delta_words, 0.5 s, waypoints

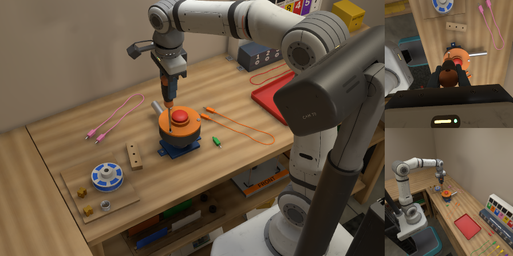R -43 800 938, 0 100 1, -47 -1 88, 31. Base. Camera 1920, 2 71 71, 100 -2 0

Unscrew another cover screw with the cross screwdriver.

R right 4 down 2 near 3 ccw 67 close 10 B500500500
